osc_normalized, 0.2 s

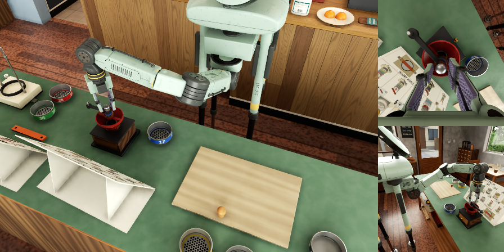R 577 -387 1004, 0 0 -100, -71 70 0, 34. Base. Camera 1274 217 1812, -63 -24 -74, -33 94 -2

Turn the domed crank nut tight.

[-0.002, -0.002, -0.002, -0.002, 0.000, 0.066, 0.70, 0.000, 0.000, 0.000]
